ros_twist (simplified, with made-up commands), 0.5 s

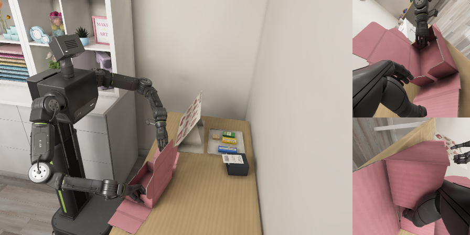R 573 -253 22, 71 -4 -70, 6 100 0, 0, tips 13 30 103, 18 40 105, 4 40 104, -10 38 102, -23 39 91. L 561 46 130, 21 -9 -97, -30 94 -15, 56, tips 12 -5 105, 18 -74 105, 3 -74 105, -11 -74 102, -22 -73 92. Base. Camera 945 -1017 979, -24 83 -50, 96 29 3

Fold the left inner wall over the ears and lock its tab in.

right_twist: {linear: {x: 0.000, y: 0.001, z: 0.000}, angular: {x: 0.00, y: 0.00, z: 0.00}}
right_gripper: {position: 0.001}
right_thumb: {thumb_x: 0.000, thumb_y: 0.000, thumb_z: 0.000}
right_index: {index_x: 0.000, index_y: 0.000, index_z: 0.000}
right_middle: {middle_x: 0.000, middle_y: 0.000, middle_z: 0.000}
right_ring: {ring_x: 0.000, ring_y: 0.000, ring_z: 0.000}
right_little: {little_x: 0.000, little_y: 0.000, little_z: 0.000}
left_twist: {linear: {x: 0.046, y: 0.125, z: -0.003}, angular: {x: 0.05, y: -0.01, z: -0.12}}
left_gripper: {position: 0.056}
left_thumb: {thumb_x: 0.000, thumb_y: 0.000, thumb_z: 0.000}
left_index: {index_x: 0.000, index_y: 0.000, index_z: 0.000}
left_middle: {middle_x: 0.000, middle_y: 0.000, middle_z: 0.000}
left_ring: {ring_x: 0.000, ring_y: 0.000, ring_z: 0.000}
left_little: {little_x: 0.000, little_y: 0.000, little_z: 0.000}
cmd_vel: {linear: {x: 0.000, y: 0.000}, angular: {z: 0.000}}
